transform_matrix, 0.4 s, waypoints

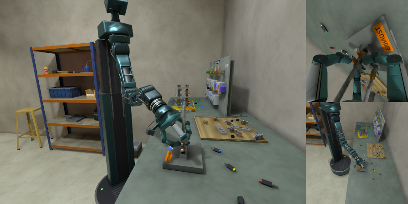R 697 -19 81, 42 39 -82, -86 45 -24, 28, tips 0 -23 137, 20 11 135, -18 11 139. Base. Camera 1047 -380 342, -82 53 -20, 55 84 -3
matrix: -0.274 -0.863 0.424 0.697 -0.806 0.446 0.389 -0.019 -0.525 -0.235 -0.818 0.081; gripper: 0.028; thumb: 0.000 -0.023 0.137; index: 0.020 0.011 0.135; middle: -0.018 0.011 0.139
base: 0.000 0.000 0.000

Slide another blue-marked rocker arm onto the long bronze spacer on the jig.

matrix: -0.338 -0.891 0.305 0.696 -0.861 0.423 0.281 -0.020 -0.380 -0.168 -0.910 0.165; gripper: 0.039; thumb: 0.000 -0.027 0.137; index: 0.023 0.013 0.136; middle: -0.024 0.014 0.137
